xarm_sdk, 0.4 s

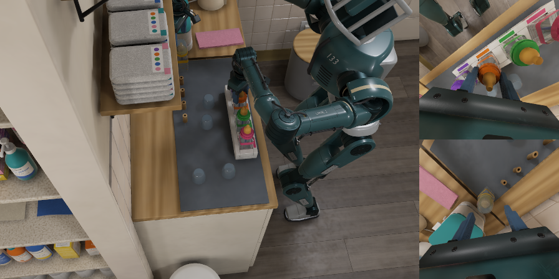R 615 -219 1084, 0 0 -100, 49 87 0, 66. L 406 29 1012, 0 1 -100, 72 69 0, 46. Base. Camera 626 984 2290, -6 -52 -85, -100 9 1
right.set_servo_cartesian([615.1, -219.3, 1084.4, -179.8, 0.0, 150.8])
right.set_gripper_position(507)
left.set_servo_cartesian([406.0, 28.7, 1011.6, 179.8, -0.4, 133.5])
left.set_gripper_position(359)
base.move(0.0, 0.0, 0.0)

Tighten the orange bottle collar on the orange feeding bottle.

right.set_servo_cartesian([615.4, -219.3, 1084.5, -179.8, 0.0, 150.8])
left.set_servo_cartesian([405.0, 29.4, 1010.3, 180.4, -0.3, 81.9])
left.set_gripper_position(291)
base.move(-0.1, -0.1, 0.0)
